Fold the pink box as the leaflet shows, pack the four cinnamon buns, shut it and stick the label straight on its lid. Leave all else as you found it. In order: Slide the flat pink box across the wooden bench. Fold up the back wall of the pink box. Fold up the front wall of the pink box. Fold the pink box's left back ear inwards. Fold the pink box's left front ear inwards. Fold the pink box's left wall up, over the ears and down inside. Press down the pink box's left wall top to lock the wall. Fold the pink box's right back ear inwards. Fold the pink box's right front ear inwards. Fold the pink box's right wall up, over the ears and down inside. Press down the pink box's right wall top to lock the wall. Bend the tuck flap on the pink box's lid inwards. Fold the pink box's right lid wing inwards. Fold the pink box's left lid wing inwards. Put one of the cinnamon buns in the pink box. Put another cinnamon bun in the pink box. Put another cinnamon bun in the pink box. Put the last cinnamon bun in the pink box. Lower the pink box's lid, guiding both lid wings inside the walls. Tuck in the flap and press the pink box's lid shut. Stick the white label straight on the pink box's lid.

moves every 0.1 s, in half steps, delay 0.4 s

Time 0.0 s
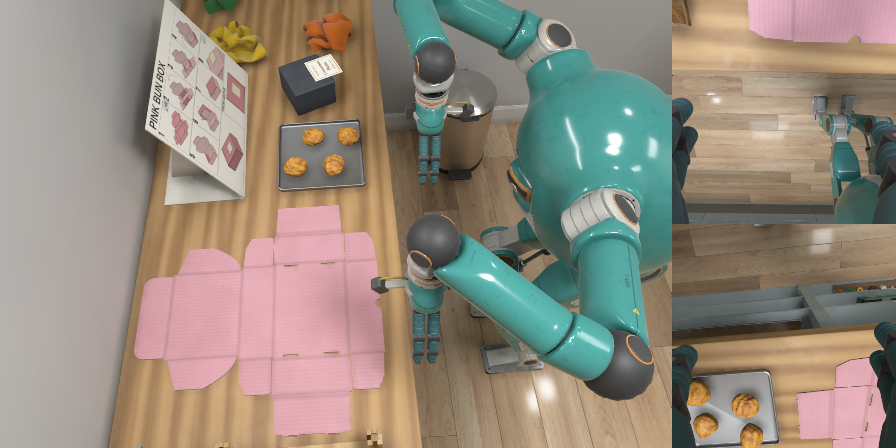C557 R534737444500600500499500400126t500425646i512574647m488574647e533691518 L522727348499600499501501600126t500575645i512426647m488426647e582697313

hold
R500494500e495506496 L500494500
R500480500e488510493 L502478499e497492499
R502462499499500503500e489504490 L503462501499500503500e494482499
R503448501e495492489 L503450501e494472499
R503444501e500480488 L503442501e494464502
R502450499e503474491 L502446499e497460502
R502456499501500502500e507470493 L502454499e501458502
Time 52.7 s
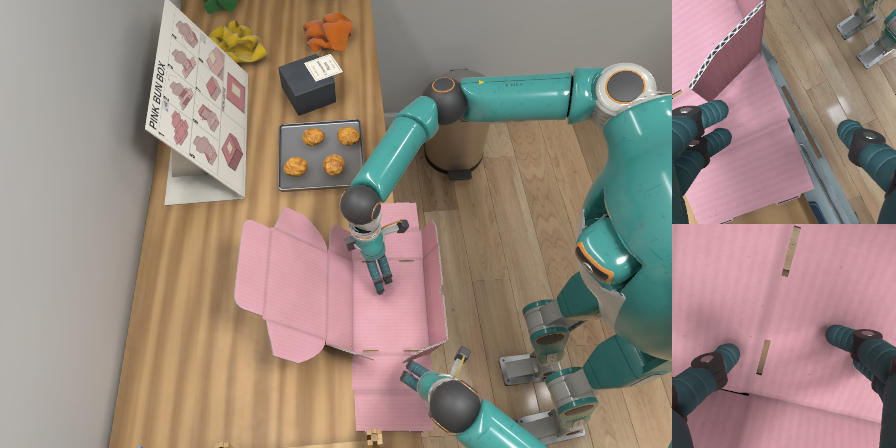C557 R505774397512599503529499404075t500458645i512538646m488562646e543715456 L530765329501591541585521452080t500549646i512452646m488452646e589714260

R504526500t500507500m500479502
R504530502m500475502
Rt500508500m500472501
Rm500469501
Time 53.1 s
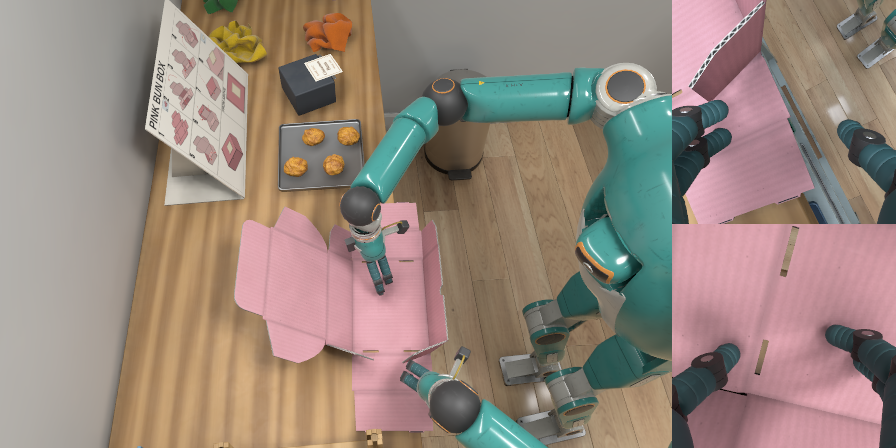C557 R505774397512599503530499405074t500458645i512538646m488560646e543715456 L530765329501591541585521452080t500549646i512452646m488452646e589714260

R504532507t500509500m500466500
Rt500509500m500465498
Rm500464497
Rt500508500m500467496
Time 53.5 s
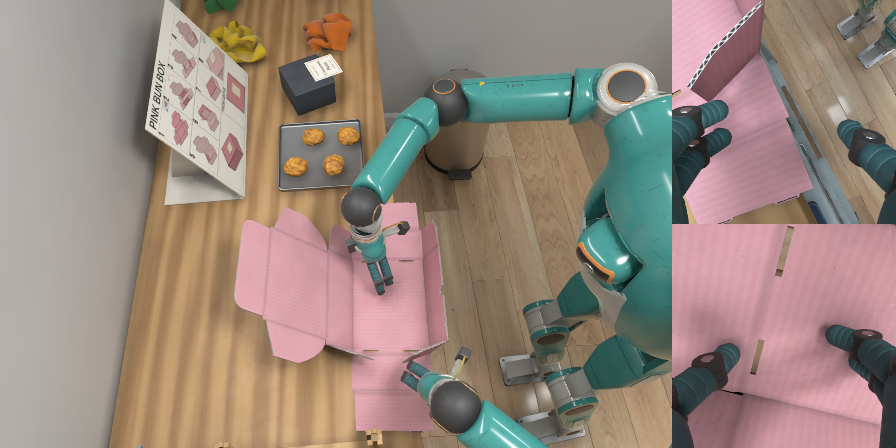C557 R506774396512599502530499405072t500458645i512538646m488557646e543715455 L530765329501591541585521452080t500549646i512452646m488452646e589714260

Rm500474497 L498504494502498499500
Rm500485498 L506506480509490496500
Rt500503501m500496501 L513508461516478492500
Rt500501501i500499501m500516503 L521512441526468488500
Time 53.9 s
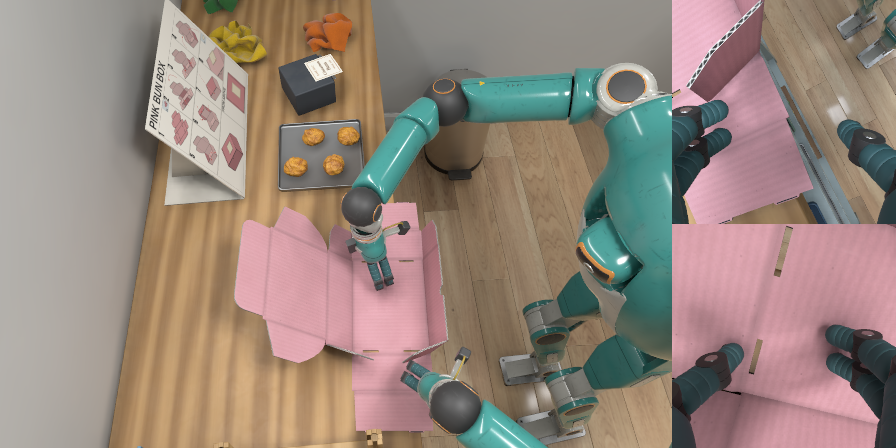C557 R506774396511599502531498405058t500462645i512538646m488535645e543715456 L530765329501591541585521452080t500549646i512452646m488452646e589714260

Rt500500501i500498501m500521503 L525516429532462487500
Rm500525503 L528518422535458487500
Rt500499501m500525503 L525520429533460488500
Rt500498501m500525503 L521530441528468489500
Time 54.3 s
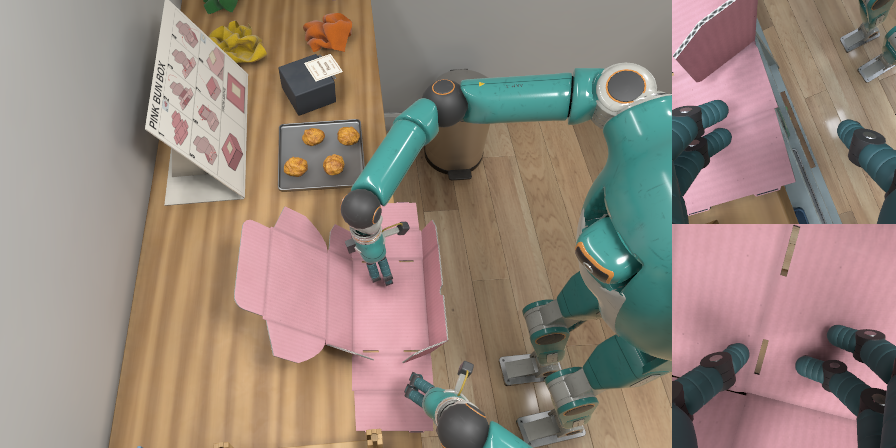C557 R505774397511599505530501405045t500465645i512539646m488516643e542715455 L532766323500587549591521464080t500549646i512452646m488452646e594715257

Rt500497501i500497501m500525503 L514544460521476491500
Rt500496501m500525503 L505560482511486495500e516522499
Rt500495501m500525503 L498562504
Rt500494501m500525502 L494548520
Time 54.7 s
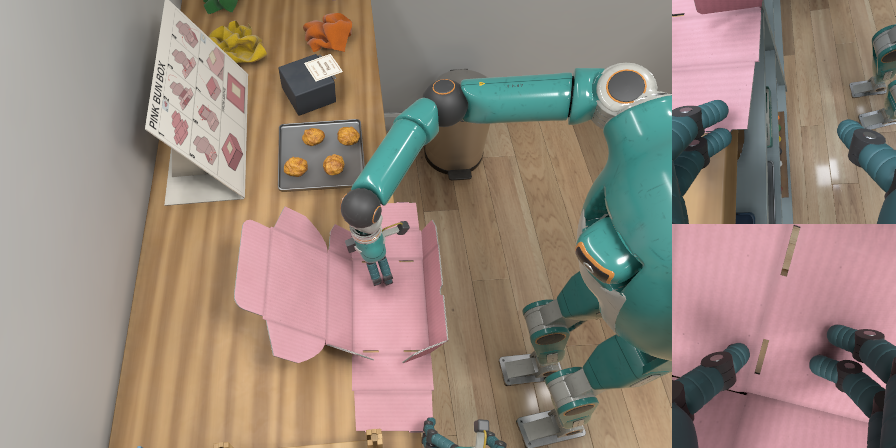C557 R505774397511599504530501405051t500465645i512539646m488528644e543715455 L538770308490573567599516497080t500549646i512452646m488452646e613715248

Rt500493501i500497500m500526502 L492530529499500498500
Rt500492501m500527502 L492508536
Rt500492501m500526502 L493488533
Rt500491501m500527502 L494468520
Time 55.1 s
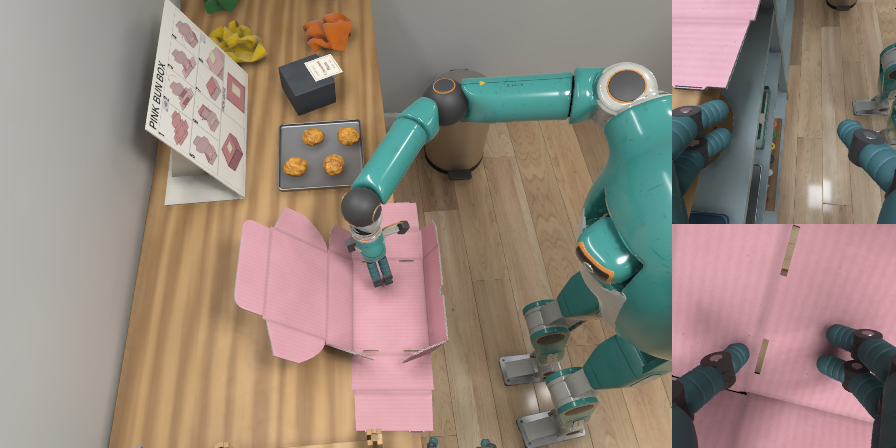C557 R505774397511599503530500405053t500465645i512539647m488532645e543715455 L539781306486568572599513506080t500549646i512452646m488452646e618720247

Rt500491501i500501500m500527502 L492454513498504504500
Rm500528502 L486448511490516514500
Rt500493501m500528502 L479448511484528523500i500498501
Rt500494500 L473452510478536529500
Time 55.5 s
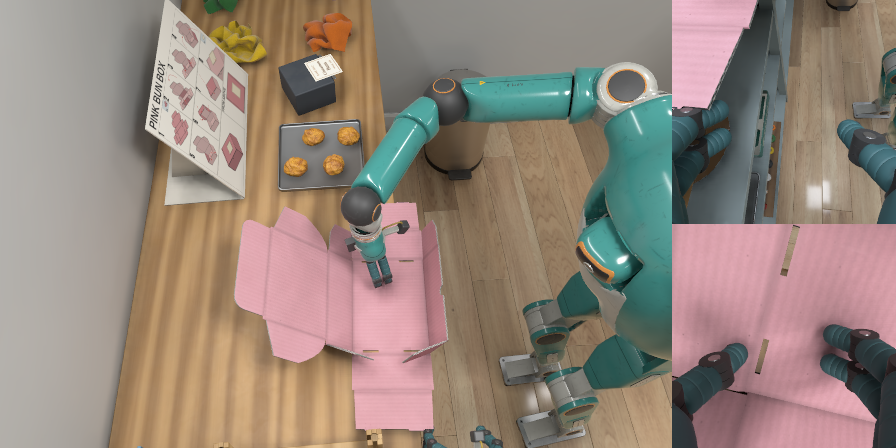C557 R505774397511599503530500405055t500464645i512537647m488535645e543715456 L539782312487569571599513506080t500549646i512452646m488452646e615722248

L470458512477538531500t500506500i500491500m500493500
Rt500497500m500527501 L471466514481532529500t500510500i500486499m500490500
L479476519488518522500i500485499
R507532496t500499500 L489486524499494510500i500489499e501486497
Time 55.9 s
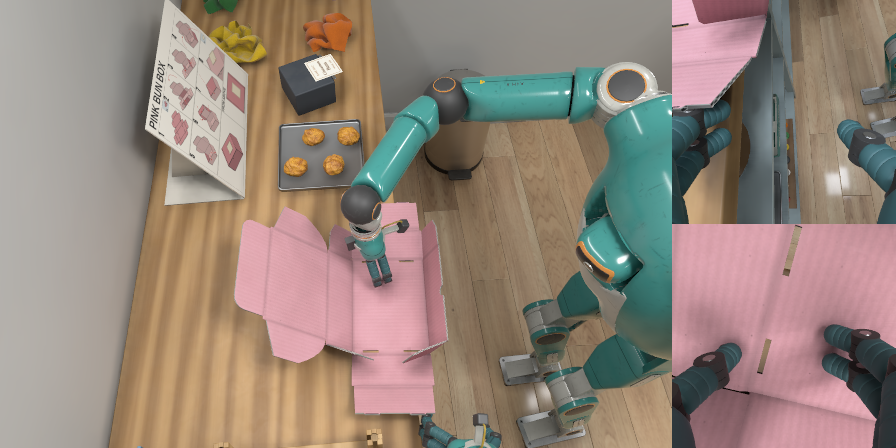C557 R505774397511599502529499404061t500459646i512537647m488536646e543715456 L536770314487573567596525491080t500549646i512453647m488452646e613718248

R507530496t500501500 L497492528508474502500i500493499
L501494531512466500500
Rt500502500 L502494529512464500500i500499499
Rt500503500 L502496529512466500500
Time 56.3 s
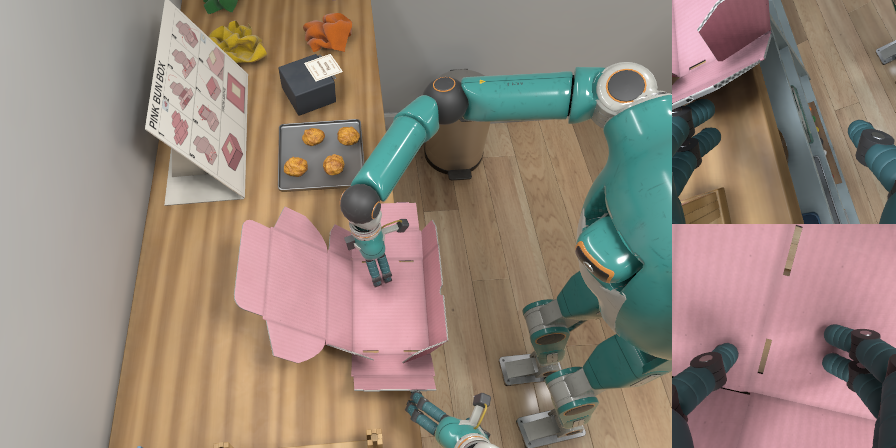C557 R505774398511599502529498404063t500457646i512537647m488537646e543715456 L531764317485578561587539471098t500557646i512442647m488444647e608715250

L502496532513466499500i500501500
Rt500504500 L502496532513464499500i500501500
L502496532512466500500i500501500
Rt500504500 L503494538508468502500i500502500
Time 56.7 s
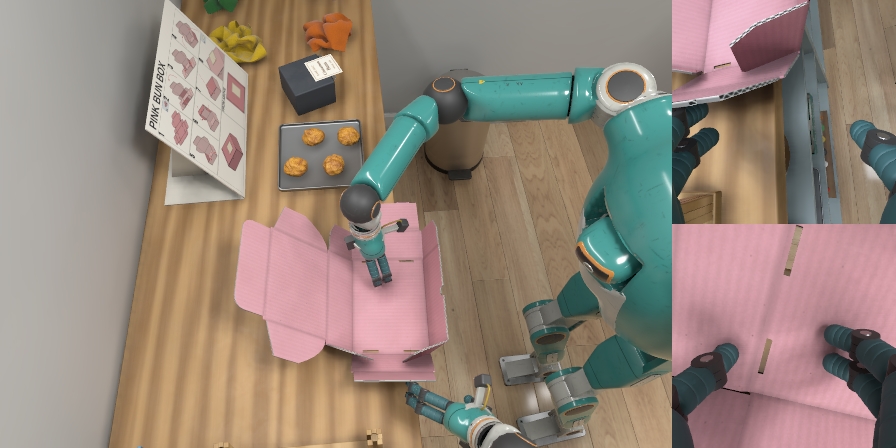C557 R505774398511599502529498404063t500457646i512537647m488537646e543715457 L532762324469573561591542497102t500559646i512438646m488443646e612712248

L503492546500470504500i500502500
L501488554488476508500i500503500
Rt500503500 L495484558478484510500i500504501
L488484555472496509500i500505501
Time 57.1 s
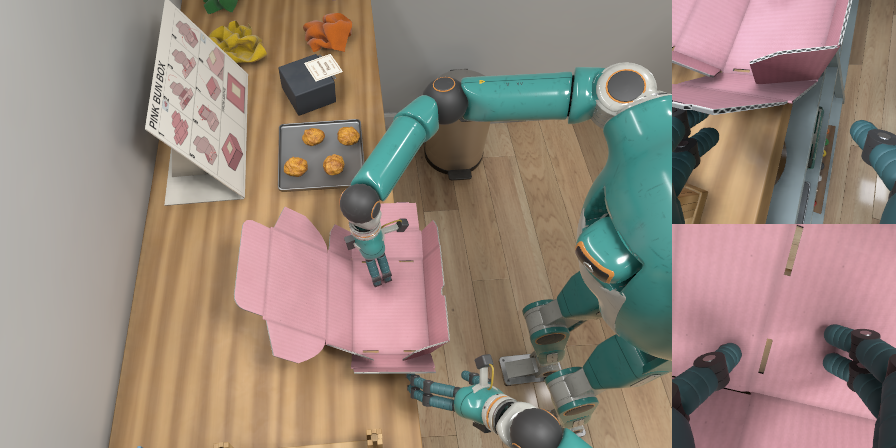C557 R505774398511599502529498404061t500459646i512537647m488537646e543715457 L532760332454568557588541524101t500559646i512439646m488443646e613711247

L486488545472506504500
L489494531477508501500
Rt500502499 L494498513487504499500
L499504491503498498500
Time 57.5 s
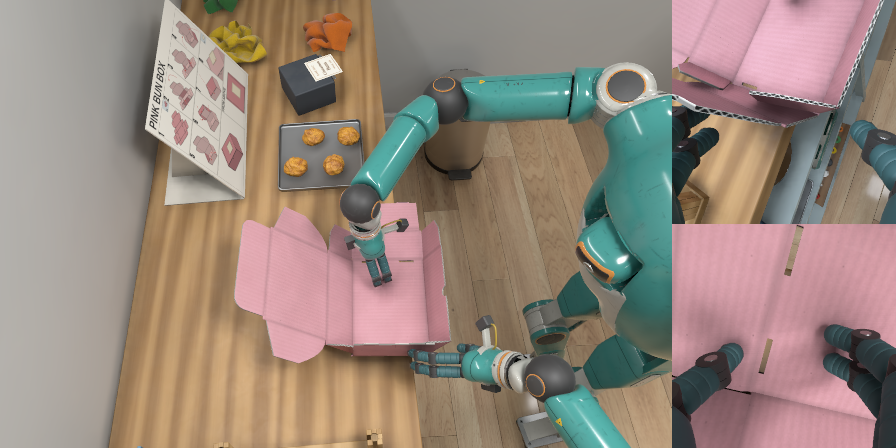C557 R505774398511599502529498404060t500461646i512537647m488537646e543715457 L533758342442569545582547533101t500559646i512439646m488443646e605717251

L503510472518496498500
Rt500499500 L505514456528494499500
Rt500498501 L504518447530496495500e580476455
L500520441526508488500
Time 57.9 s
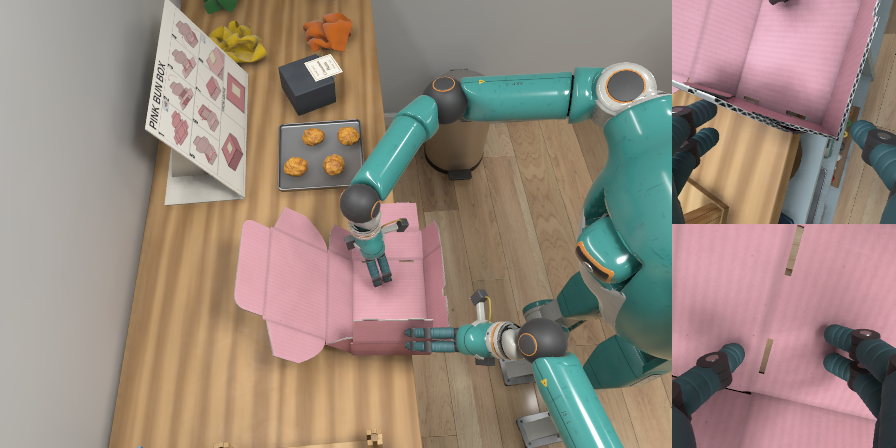C557 R505774398511599502529498404058t500462645i512537647m488538646e543715457 L531755349442574535582553522099t500559646i512443647m488443646e593719258

L496522438522518483500i500500501
Rt500499500m500521500 L488524441521516481500e533476485
Rt500498500m500514501 L485524448519514481500i500499500e518512495
Rm500505501 L488522460515514483500
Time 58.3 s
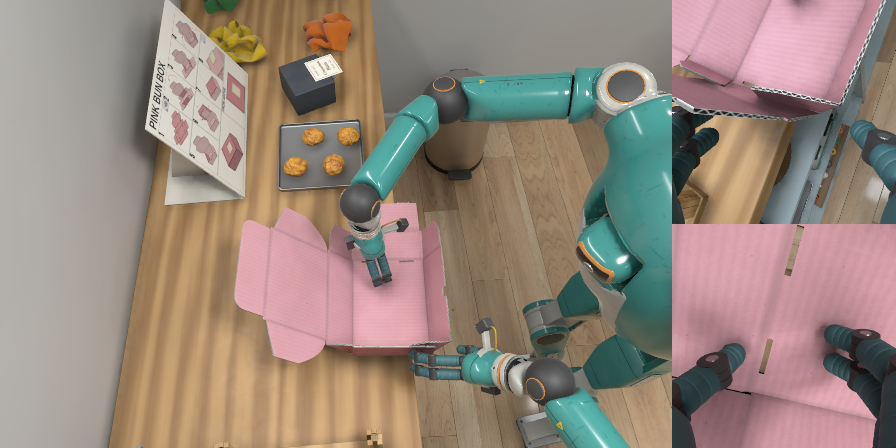C557 R505774398511599501529498404059t500462645i512537647m488539646e543715457 L533758340444568547583545534099t500559646i512443647m488443646e606717251

Rm500502501 L493516474512512485500
R507530500508498497500m500499501 L496510486
Rm500496502
R506530501t500498501m500494502
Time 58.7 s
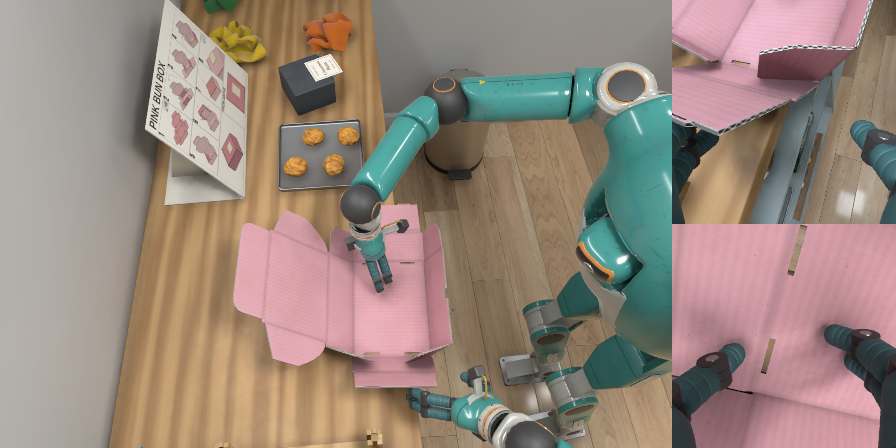C557 R505774397512599501530498405066t500462645i512537647m488554647e543715456 L531763328459567562591529529100t500559646i512442647m488443646e614712247

Rm500491502
Rm500489502
Rm500487501
Rm500485501
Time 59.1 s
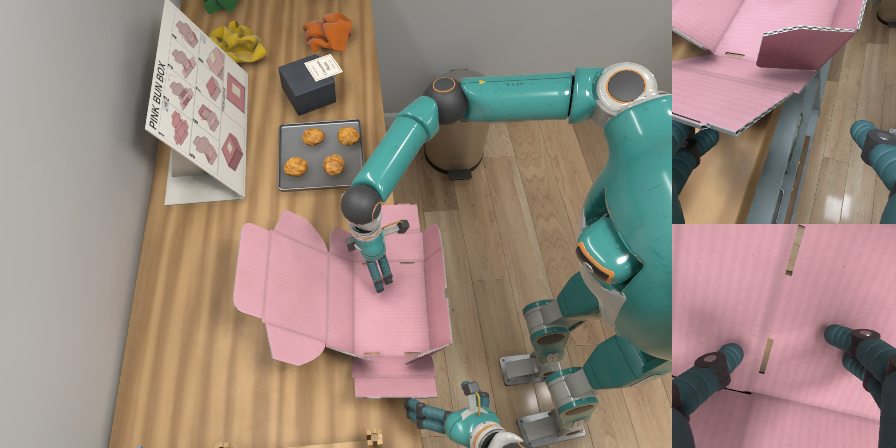C557 R505774397511599501530498405067t500461645i512537647m488552647e543715456 L531765325465566566594523526100t500559646i512442647m488443646e614715247

Rt500501500m500483501 L497502502
Rt500502500m500481501
Rt500503500m500479500
Rt500504500m500477500
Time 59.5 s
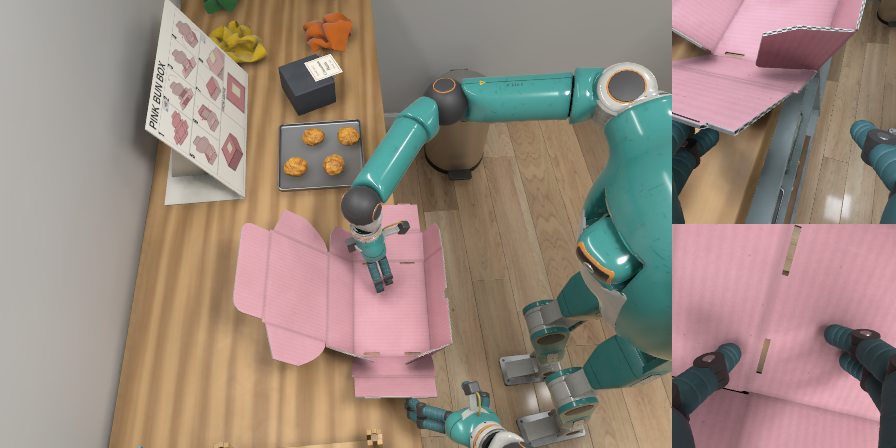C557 R506774396511599501530498405068t500459646i512537647m488550647e543715456 L531765325465566566594523526100t500559646i512442647m488443646e614715247

Rm500475499
R504524509t500491500i500513500m500488501
R502514511t500479499i500522499m500498502
R503500515505504497500t500475498i500521499m500504502
R507482522499514498500t500485499m500507502
R513470527488528500500t500497500m500507501
R515470538481544503500t500503501m500508499
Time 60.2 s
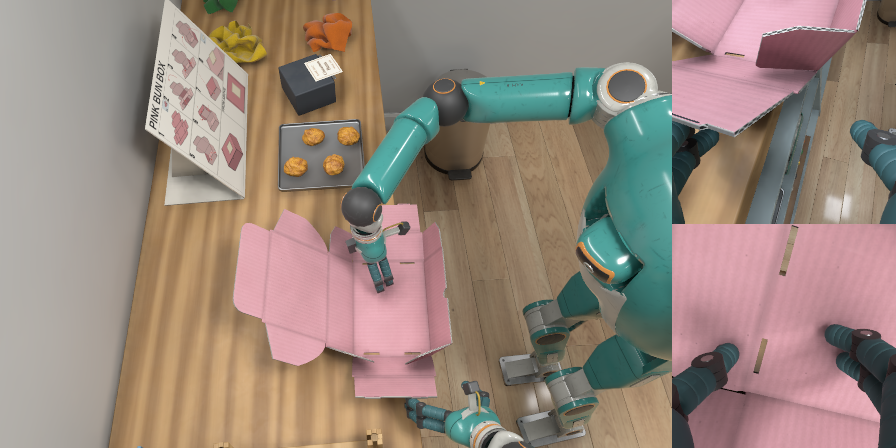C557 R506774396511599501530498405069t500457646i512540647m488546647e543715456 L531765325465566566594523526100t500559646i512442647m488443646e614715247

R519478547477552501500m500507498
R520480549475552502500m500505498
R519480547472552501500
R516480547472554501500
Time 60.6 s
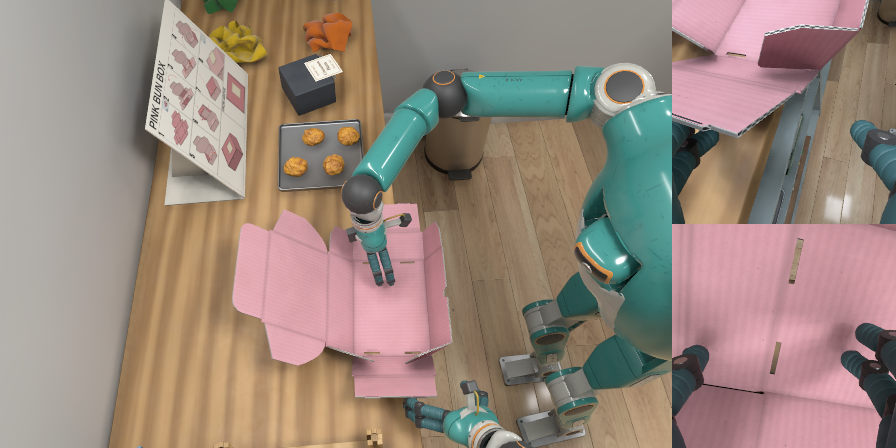C557 R507770400512599496520494402105t500435645i512560646m488553649e544714463 L530764325465566566594524526100t500559646i512442647m488443646e614715247

R510482546472552497500e557492580
R498488542472548490500e550492563
R485494536469546482500
R471500533469542475500
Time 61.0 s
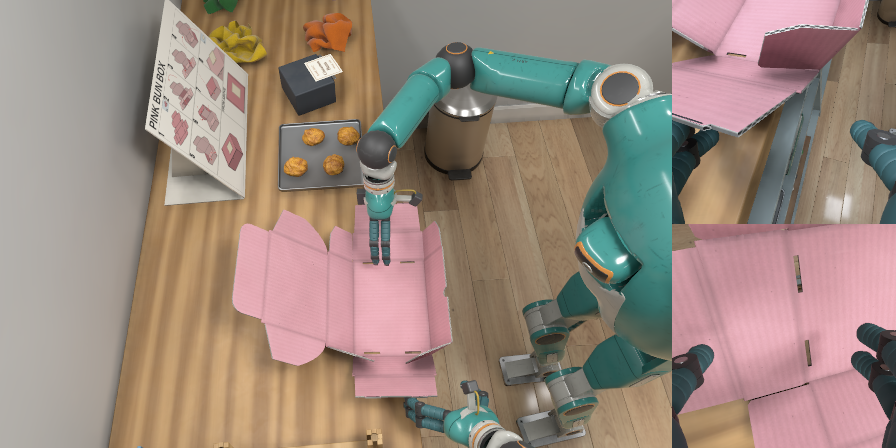C557 R511765409504597474482476405105t500438646i512561646m488560647e553715484 L530764325465566566594523526100t500559646i512442647m488443646e614715247

R463502531469540470500
R460502531468538469500
R460504531466538470500
R459504529466540470500
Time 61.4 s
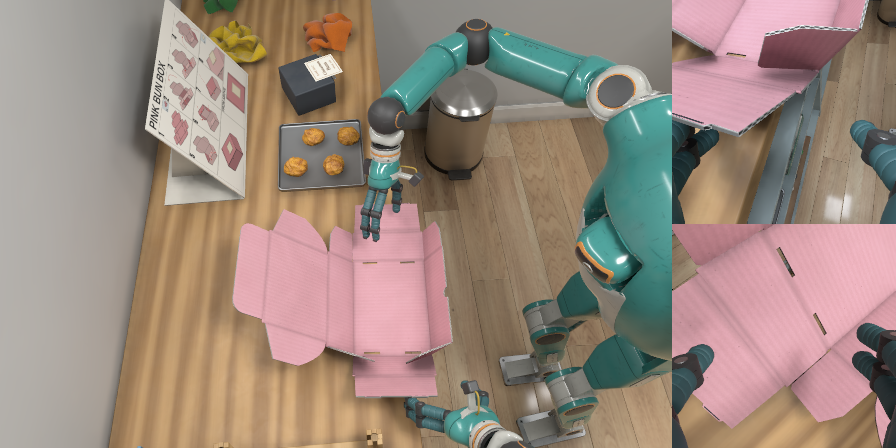C557 R511761417497590457451461422105t500438646i512561646m488560647e564714498 L530764325465566566594523526100t500559646i512442647m488443646e614715247

R461504528468540469500
R461504528468538469500
R463506524470536472500
R465510513472534475500
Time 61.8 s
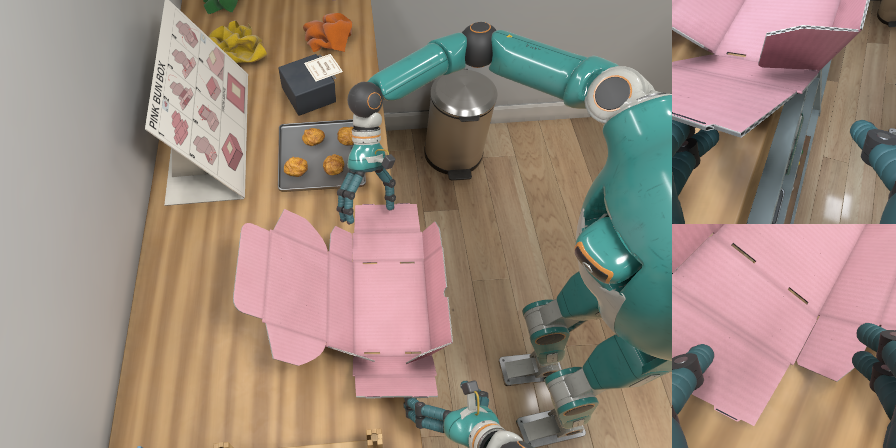C557 R502760424499575434420461456105t500438646i512561646m488560647e567719500 L530765325465566566594523526100t500559646i512442647m488443646e614715247

R468514495477528479500
R473520472484518486500
R478524455491510494500
R485528443e480516473
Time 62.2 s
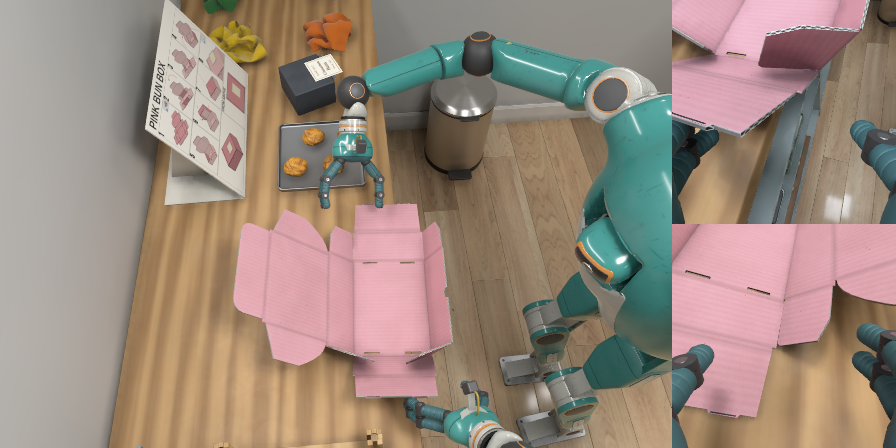C557 R494760429495560420405473485105t500438646i512561646m488560647e569725499 L530765325465566566594523526100t500559646i512442647m488443646e614715247

R492526441
R496522443
R499520451
R500522460
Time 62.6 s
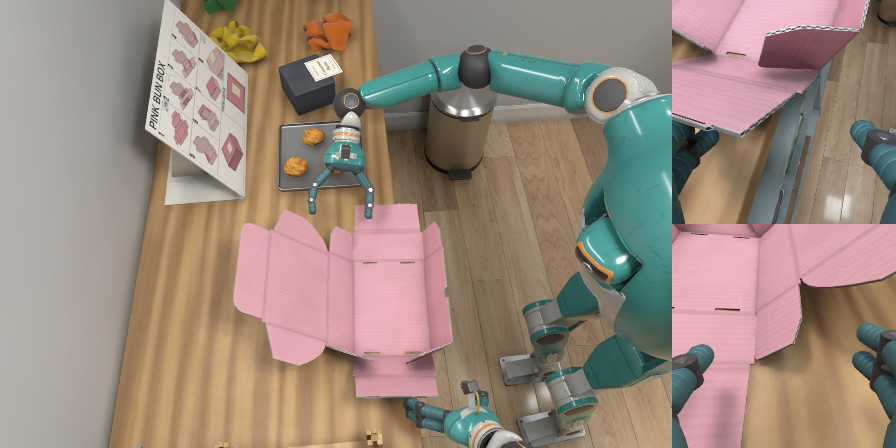C557 R487764425487548413401485506105t500438646i512561646m488560647e567731495 L530765325465566566594523526100t500559646i512442647m488443646e614715247

R501520473
R501516483
R502510492
hold
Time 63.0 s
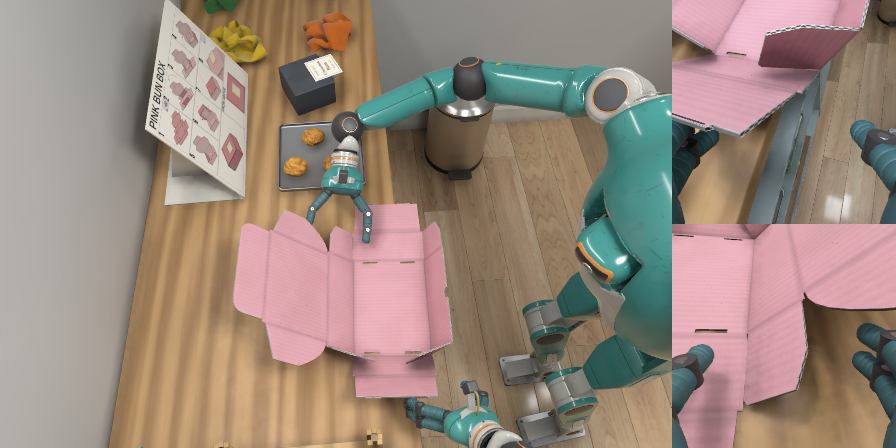C557 R486769413487548413401485507105t500438646i512561646m488560647e563734490 L530765325465566566594523526100t500559646i512442647m488443646e614715247

hold
hold
hold
L500500500
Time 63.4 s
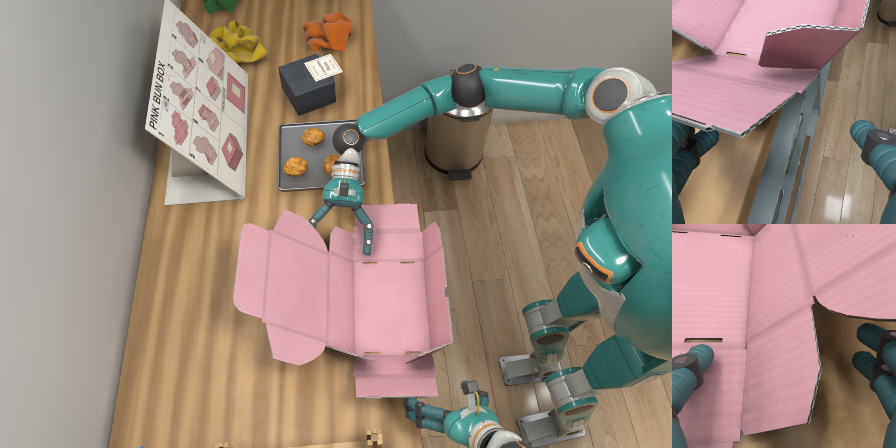C557 R486772408487548413401485507105t500438646i512561646m488560647e563736487 L530765325465566566594523526100t500559646i512442647m488443646e614715247

R501500502
R502500503
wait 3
R500502500
R500508500
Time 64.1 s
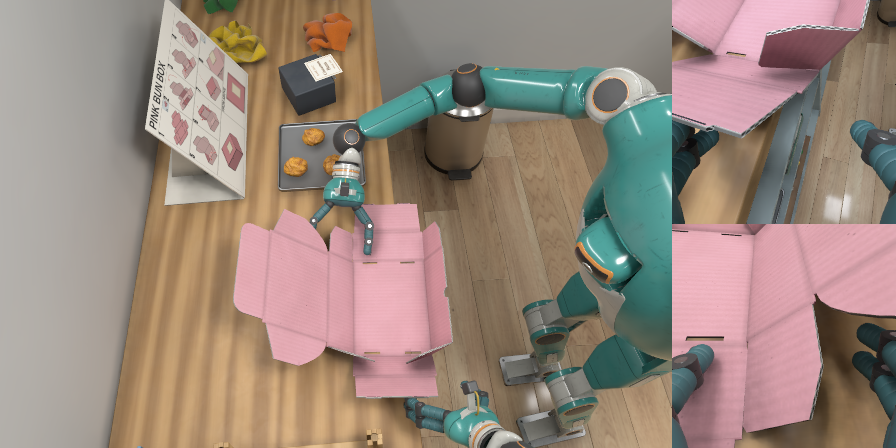C557 R486772409487548413401485507105t500438646i512561646m488560647e563736488 L530765325465566566594523526100t500559646i512442647m488443646e614715247

R500512500
R500516500
R500518500
R502518499t500501500
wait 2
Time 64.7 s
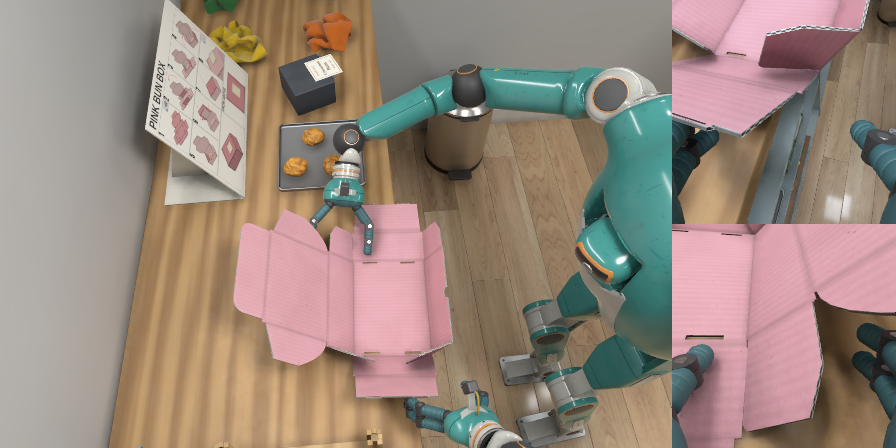C557 R486773409487548413401486507105t500438646i512561646m488560647e563736487 L530765325465566566594523526100t500559646i512442647m488443646e614715247

hold
Rt500502500i500498500m500499500
R503518498503498505500t500507501i500494501m500495501
R506518498503494508500t500516502i500488502m500489502
